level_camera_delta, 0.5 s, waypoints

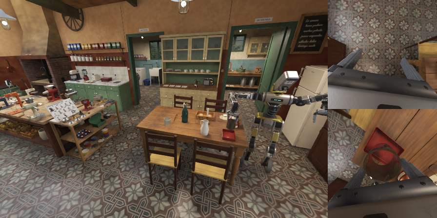R 799 843 1451, 0 100 0, -48 0 88, 99. L 1441 686 1087, -28 85 -45, -85 0 52, 110. Base. Camera 1084, -1 41 91, 100 3 0

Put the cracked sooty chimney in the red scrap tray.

R501572500500500500492 L500500500 B500500500
